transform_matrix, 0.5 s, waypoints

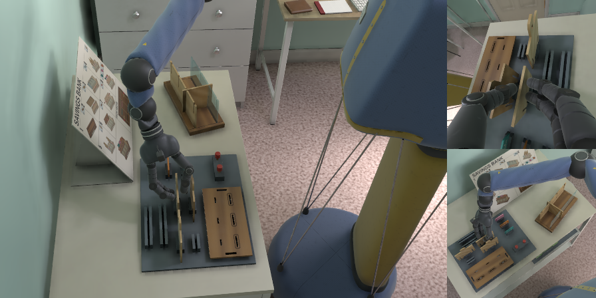R 627 322 905, -40 33 -85, 89 34 -29, 17, tips 0 -20 177, 15 19 178, -15 19 178. Camera 466 1281 2110, 3 -69 -73, -99 -10 6
matrix: -0.197 0.893 -0.404 0.627 0.878 0.344 0.333 0.322 0.436 -0.289 -0.852 0.905; gripper: 0.017; thumb: 0.000 -0.020 0.177; index: 0.015 0.019 0.178; middle: -0.015 0.019 0.178

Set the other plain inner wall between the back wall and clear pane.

matrix: -0.198 0.894 -0.402 0.627 0.878 0.344 0.333 0.322 0.436 -0.287 -0.853 0.904; gripper: 0.007; thumb: 0.000 -0.015 0.177; index: 0.015 0.015 0.178; middle: -0.015 0.015 0.178
